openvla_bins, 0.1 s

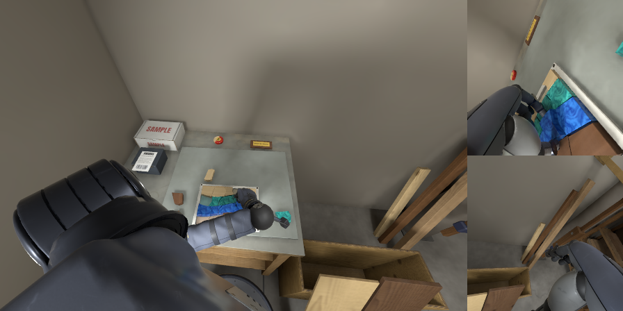R 559 173 244, 0 64 77, 64 -59 49, 96, tips 15 -12 123, 21 106 124, 4 106 125, -13 107 122, -28 104 102. L 29 205 730, -42 53 74, -17 75 -63, 24, tips 15 -20 124, 15 -73 125, 7 -45 63, -10 -42 56, -22 -42 51. Head 40 50. Camera 736, 0 -64 -77

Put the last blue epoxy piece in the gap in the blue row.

128 128 128 128 128 128 255 128 128 128 128 128 128 128 128 128 128 128 128 128 128 128 127 128 128 128 128 128 25 126 137 130 126 120 131 128 128 128 128 128 128 128 128 128 128 128
